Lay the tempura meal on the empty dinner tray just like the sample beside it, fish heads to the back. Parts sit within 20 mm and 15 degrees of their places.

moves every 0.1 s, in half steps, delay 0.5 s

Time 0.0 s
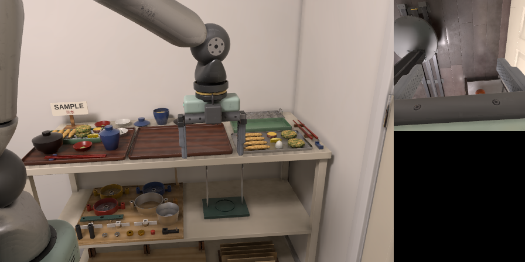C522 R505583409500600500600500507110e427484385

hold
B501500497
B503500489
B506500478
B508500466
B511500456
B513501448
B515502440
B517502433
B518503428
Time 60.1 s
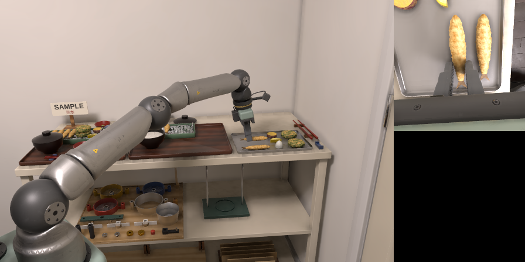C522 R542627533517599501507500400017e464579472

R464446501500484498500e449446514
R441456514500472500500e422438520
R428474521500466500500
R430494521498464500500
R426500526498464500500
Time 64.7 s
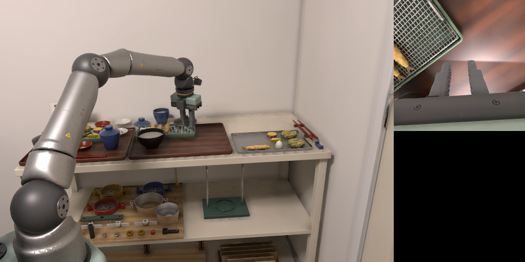C522 R489618544504599511583503444025e426549473

R592496455498548502500e575540494
R592496457498548504500
R585494460498544504500
R569498467498534502500
R546498479498524500500
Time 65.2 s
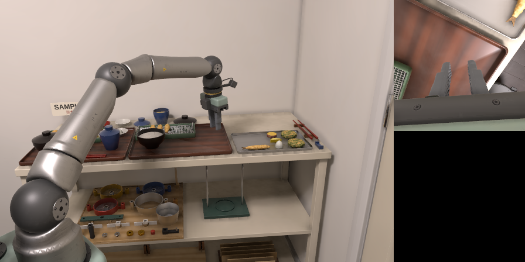C522 R513616533505600506553502415025e439555474

R523498490498512500500
R508500497500504500500
hold
hold
R502516502
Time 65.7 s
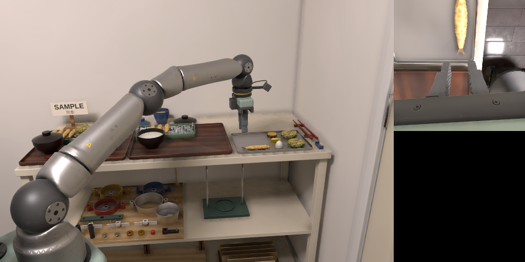C522 R536615522504600501513500401025e461568469

R506534504
R508550505
R510556505
R508556507
R508550505
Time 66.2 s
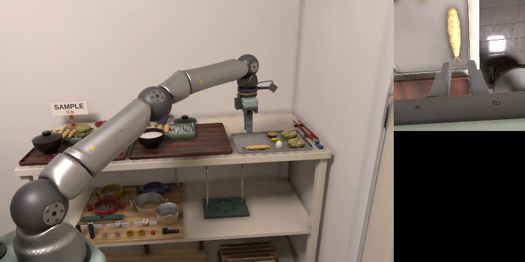C522 R540615521504600500507500400025e465571468

R504532504
R504520502500500500497
R502510502500500500496
R502506500
R500502500
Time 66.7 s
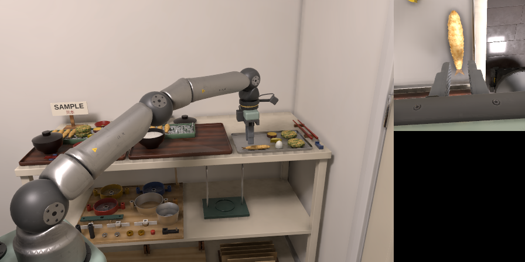C522 R542629522504600500507500400025e466576470

hold
R500500500500500500497
R500500500500500500496
hold
hold
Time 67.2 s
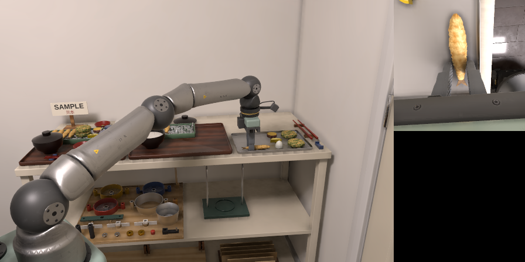C522 R542634523504600500507500400021e466578470

R500498500
R500494500
R500486500500500500497
R500476500500500500496
R500472500500502500509
R500480500
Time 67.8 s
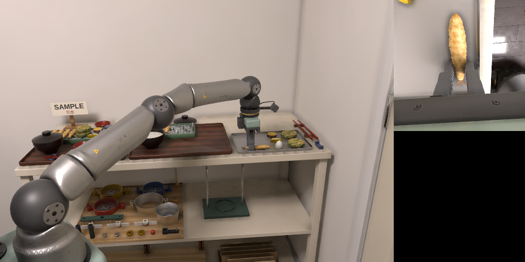C522 R542633523504600500507500400017e466578470

hold
R500500500
hold
hold
hold
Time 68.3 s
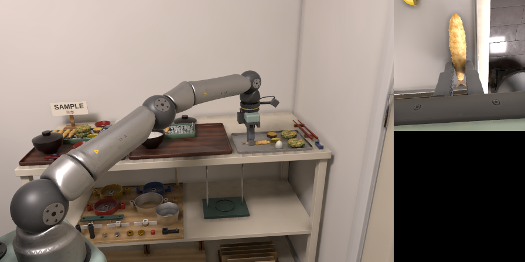C522 R542628523504600500506500400017e468578469

R496478496
R486454495500496500500
R464438501500488500500
R441440510500480500500e435438517
R426460518500472500500e420442524
R420486528498466500500
R419500532498464500500
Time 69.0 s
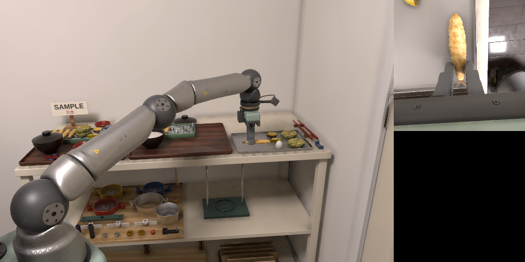C522 R542626522504600500506500400017e468576468

R417500532500464500500
R419500532500464500500
R417500532500464500500
R419500532500464502500
R419498532500464500500
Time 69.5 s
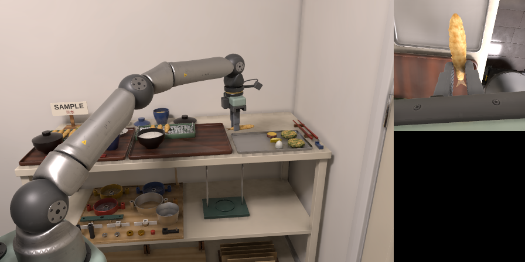C522 R523614527504600501531500405017e446559473

R419500532500464500500
R417500532500464500500e450486502
R419500532498466500500
R417500532500466500500
R417500530500464502500
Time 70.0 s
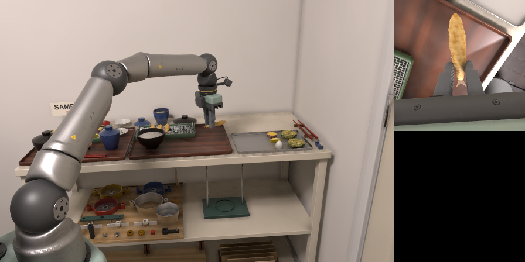C522 R503614535503600502559500420017e433552474

R419500532500464502500
R419500532500464500500
R419498532500464500500
R417500532500464500500e464500503
R419502532500464500500
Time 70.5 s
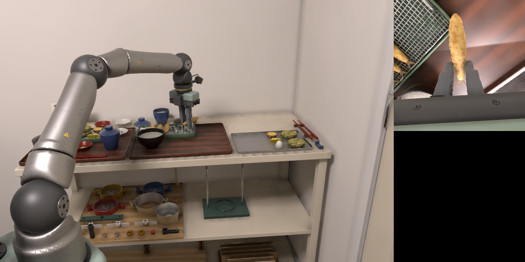C522 R478615544502600503585500447017e418547473

R417506532500466500500
R423512530500466500500
R436528525500472500500
R454544519500480500500
R473552510500488502500
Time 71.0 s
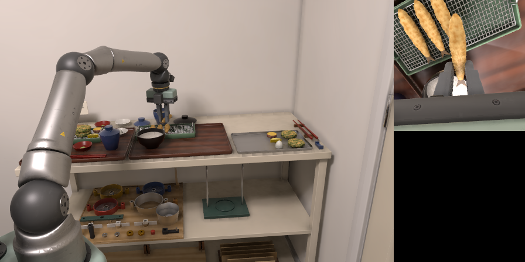C522 R455615553501600503598500480017e409546473

R488550503
R498536502502498500500
R500520500
R500508500
R500504500500500500510
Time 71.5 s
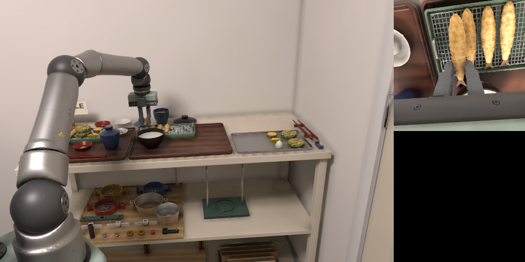C522 R438622560500600503600500506017e404549476

R500502500498500500504
hold
hold
hold
hold
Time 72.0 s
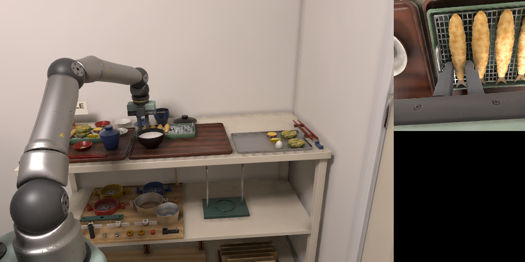C522 R437629560500600504600500507017e403550476

R500476500e494496496
R498454504502502500500
R476446524508508499500
R454454547514516497500
R433470563518520497500
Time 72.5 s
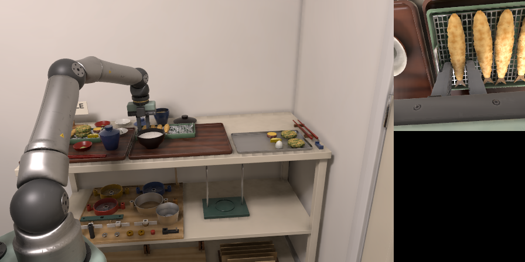C522 R437629560500600503600500507021e404551477

R428486573520524498540
R424494576522524498540
R426494577522524498540
R428492575522524498518e464548523
R430494573520522498500
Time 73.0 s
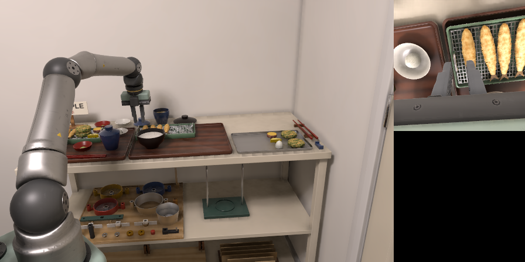C522 R430618567502599511600498499021e401550476

R444496556516518497500
R463498537512512499500
R481496519508506501500
hold
hold
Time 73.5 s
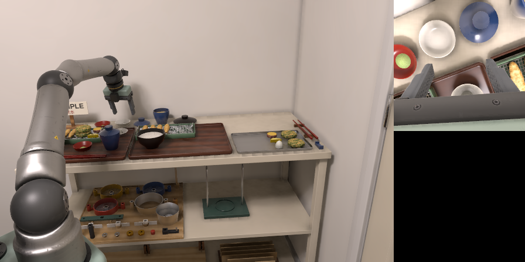C522 R409616588509595529597499476078e392559481

hold
R504516504
R507532511
R509548515
R509554517
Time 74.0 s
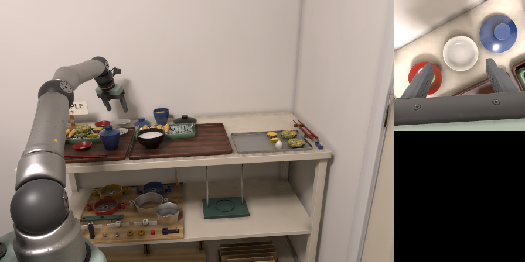C522 R402615595512593536595500468078e389567484

R507552517
R505546514
R503532510
R502520506500500500497
R502512504
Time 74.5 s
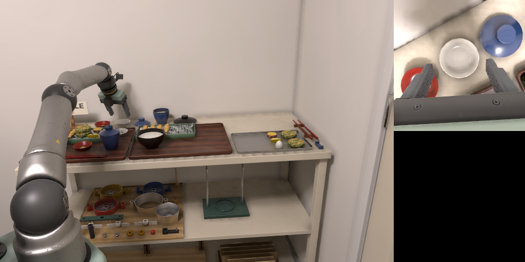C522 R404623597512593535595500468078e390571486

hold
hold
R500500500500500500497
hold
R500500500500500500497
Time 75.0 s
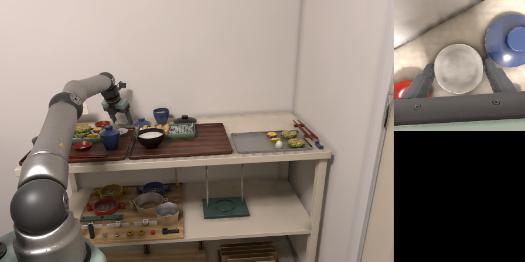C522 R405633600512593535595500468075e393579489

hold
hold
R500494500
R500486500
R500476500
R500470500
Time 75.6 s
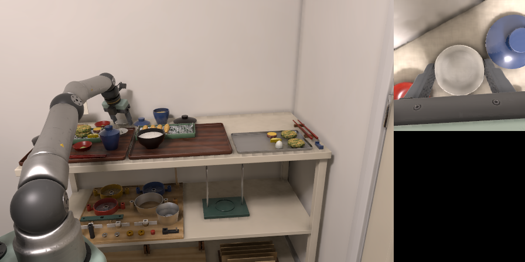C522 R405633601512593535595500468071e393579489

R500478500
hold
hold
R500476494
R507452488
R530438478
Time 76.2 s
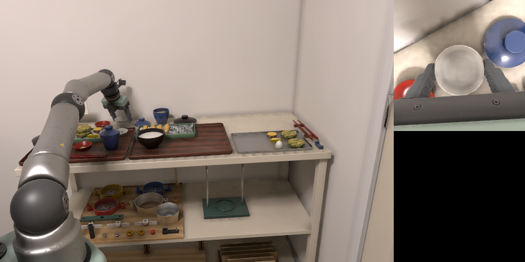C522 R405628601512593536595500468071e395578489

R558444472
R583462470
R598486473e521462486
R604498474
R604500474
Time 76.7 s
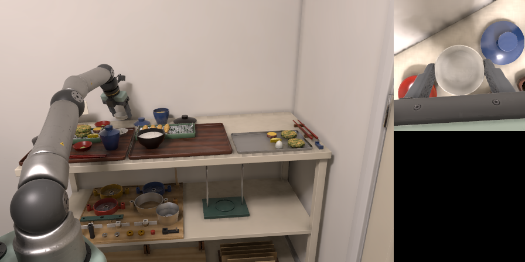C522 R405622599512593536595500468071e395575488

R606500474
R604500476
R604500474
R604498474
R604500474
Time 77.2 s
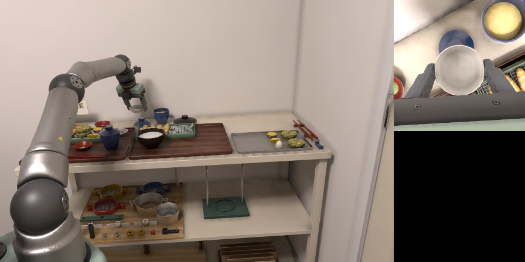C522 R431614591512593536595500468071e402560483

R604502474
R604500474
R604500474
R602500476e562526499
R602502476
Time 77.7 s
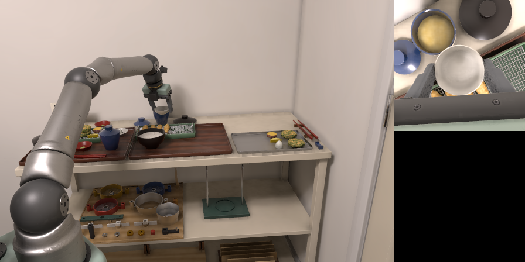C522 R458614585512593536595500468071e413558481

R592514477
R580526480
R557542486
R539554491
R518556497
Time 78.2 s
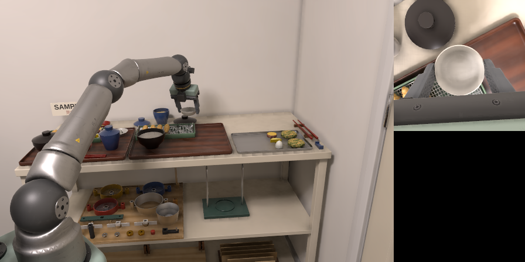C522 R489614577512593535595500468071e435564481

R508552499
R502534500
R500518500
R498508500
R498504500500500500505
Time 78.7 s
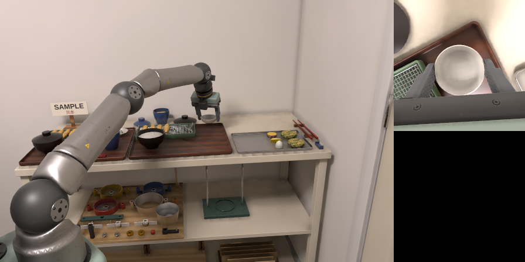C522 R506624573512593535595500468071e444571480

hold
hold
hold
R502478500
R506456496
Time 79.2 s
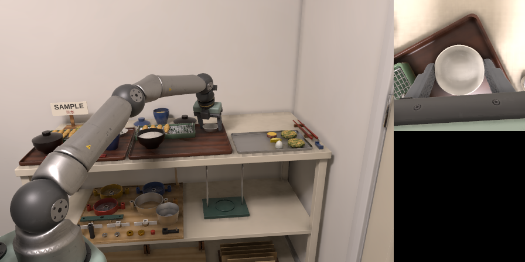C522 R507631573512593536595500468071e444572481

R524446478500502498500
R545448459502504498500
R562464445504504498500
R571484439504504498460e520472477
R575494436502504498500
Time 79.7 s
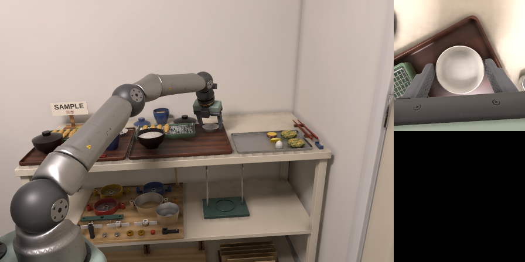C522 R507627573512593536595500468076e445571480

R575496434502504500500
R575494434504506500500
R575492436504506498500
R575492434504504498500
R575494434502504498500
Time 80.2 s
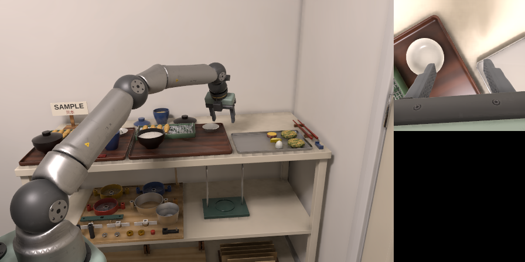C522 R524619558515592537593499464040e450563474

R575492434502506498500
R575494436504506498500e540510473
R573494437504504498500
R569494441502504498500
R554496452502504498500
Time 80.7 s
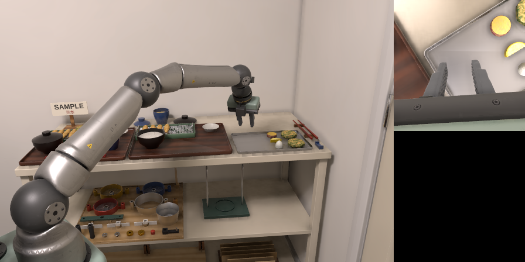C522 R545617540517590540592500460036e460560465

R536496469
R517498485
R506502494
hold
hold
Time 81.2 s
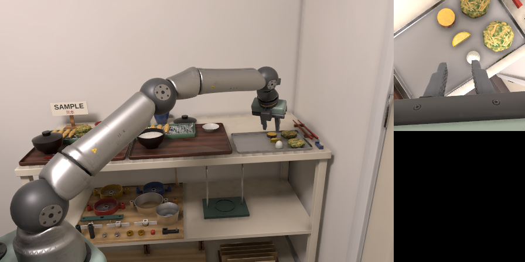C522 R564615523520589542590500456036e472563457

R504514506
R507530513
R513546517
R512552521
R512552521
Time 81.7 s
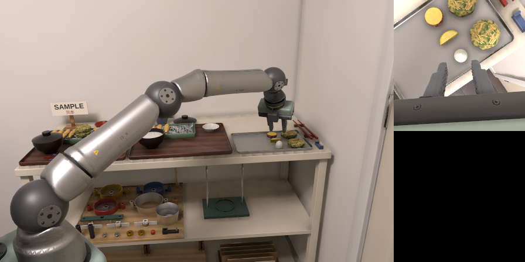C522 R566615521521588542590500456036e473565456

R509544519
R507530513
R504518506502500500497
R502510502
R502504502500500500497
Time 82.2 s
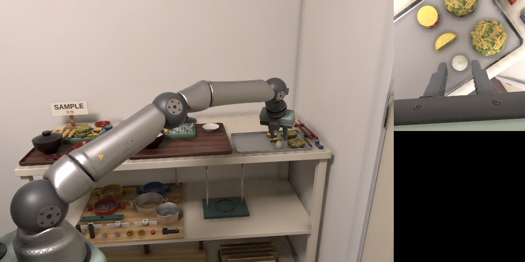C522 R569627526520589542590500456036e478575457

hold
R500502500
hold
R500500502500500500497
hold
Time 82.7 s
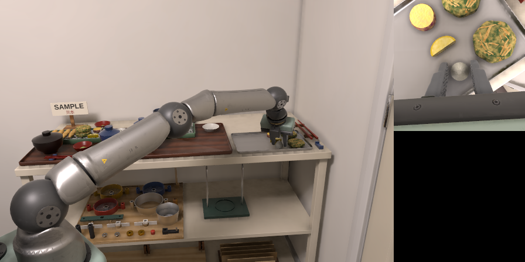C522 R570632528521588542590500456029e480580457

hold
hold
R500498498
R500490498
R500480500
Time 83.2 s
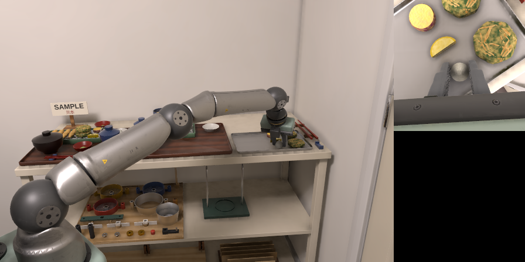C522 R570632528521588542590500456027e480581457

R500472500
R500476500
hold
R500498502
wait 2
R488482505
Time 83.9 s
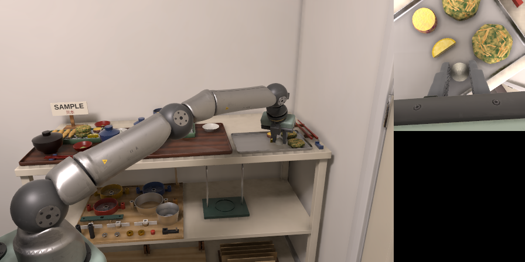C522 R570627528521588542590500456027e481580456

R471466514
R445470536
R426490554
R413498564e424452544
R413500564e427464543
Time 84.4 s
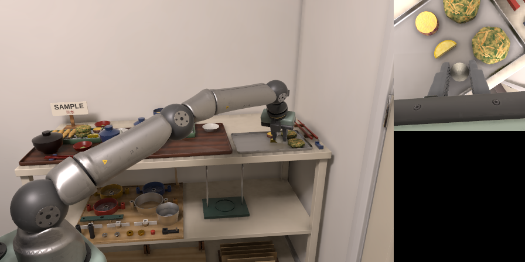C522 R570626528520588542590500456027e480579457

R413500564
R413500564
R413500566
R413500566
R413498564
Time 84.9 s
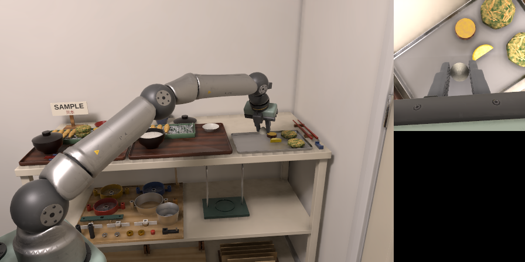C522 R552622541521588542590500456027e463565467

R415500564
R417506562e448510528
R421512558
R443528542
R472542522
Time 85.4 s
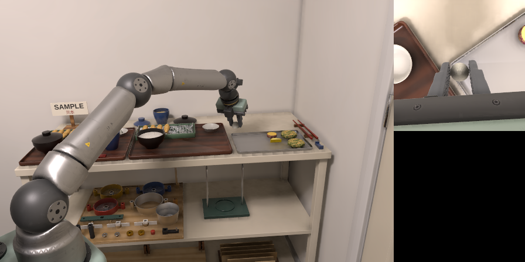C522 R530622557521588542590500456027e450561473

R489536507
R496520502
R500508500
R502506500500500500504
hold
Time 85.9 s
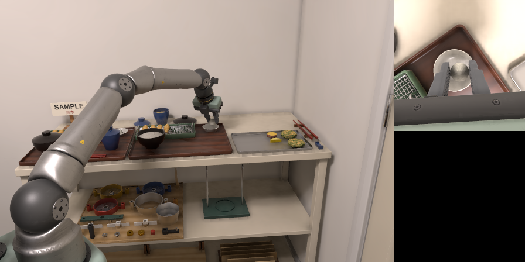C522 R508625572521588542590500456027e437564480

hold
hold
hold
hold
R500476500
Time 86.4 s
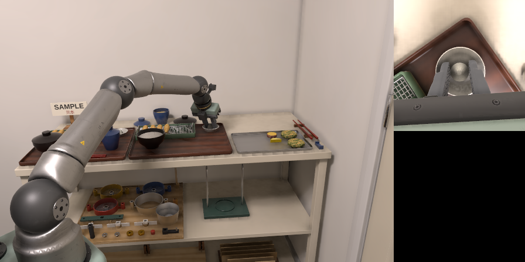C522 R507631574521588542590500456029e437565481

R504452496500504498500
R530444480504518496500
R557456462507532492500
R578474450507544490500
R585488444507548488494
R589496441507550486500e489514511
R589496439507552486500e495524516
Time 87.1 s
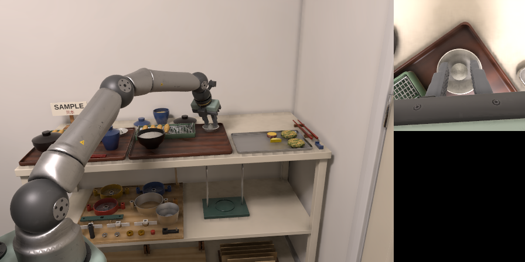C522 R508624573523588542588499453031e436562479

R587496440509552487500e505532518
R587496438509552487500
R585496438507550488500
R581496440507548488500
R564496453507538490500
